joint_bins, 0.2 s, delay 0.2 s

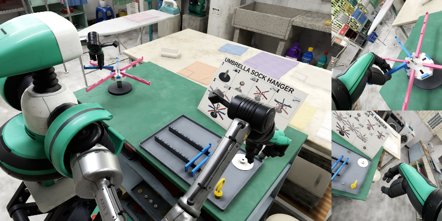R joints 112 114 -69 113 92 -87 9, 333 -527 1132, 0 0 -100, 99 -17 0, 17, tips 15 31 125, 24 63 126, 6 63 126, -10 40 66, -21 39 60. L joints 105 83 -91 121 53 -101 89, 450 426 1006, -3 9 -100, -53 -85 -6, 3, tips 15 -38 124, 24 -55 125, 6 -56 125, -10 -43 56, -22 -42 51. Torso joints 237. Base. Camera -106 -646 1578, 56 57 -61, 71 -70 0

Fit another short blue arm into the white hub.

128 128 128 128 128 128 128 47 128 128 128 128 128 128 128 128 128 128 128 128 128 128 128 127 128 127 129 127 129 129 0 128 128 128 128 128 128 128 128 128 128 128 128 128 128 128 128 128 128 128
